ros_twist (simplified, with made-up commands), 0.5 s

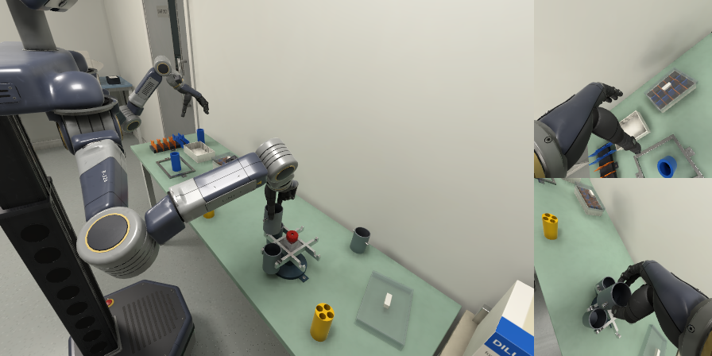R 443 -422 226, 0 0 -100, 75 66 0, 44, tips 14 16 124, 24 75 126, 6 75 126, -10 43 56, -22 42 51. L 500 299 291, 0 0 -100, -100 0 0, 96, tips 15 12 123, 21 -106 124, 4 -106 125, -13 -107 122, -28 -104 102. Base. Camera 90 -858 657, 51 69 -51, 82 -57 5

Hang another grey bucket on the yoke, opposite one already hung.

right_twist: {linear: {x: 0.000, y: -0.004, z: -0.001}, angular: {x: 0.00, y: 0.00, z: 0.00}}
right_gripper: {position: 0.030}
right_thumb: {thumb_x: 0.002, thumb_y: 0.002, thumb_z: 0.000}
right_index: {index_x: 0.000, index_y: 0.000, index_z: 0.000}
right_middle: {middle_x: 0.000, middle_y: 0.000, middle_z: 0.000}
right_ring: {ring_x: 0.000, ring_y: 0.000, ring_z: 0.000}
right_little: {little_x: 0.000, little_y: 0.000, little_z: 0.000}
left_twist: {linear: {x: 0.000, y: -0.004, z: 0.001}, angular: {x: 0.00, y: 0.00, z: 0.00}}
left_gripper: {position: 0.096}
left_thumb: {thumb_x: 0.000, thumb_y: 0.000, thumb_z: 0.000}
left_index: {index_x: 0.000, index_y: 0.000, index_z: 0.000}
left_middle: {middle_x: 0.000, middle_y: 0.000, middle_z: 0.000}
left_ring: {ring_x: 0.000, ring_y: 0.000, ring_z: 0.000}
left_little: {little_x: 0.000, little_y: 0.000, little_z: 0.000}
cmd_vel: {linear: {x: 0.188, y: -0.120}, angular: {z: -0.196}}
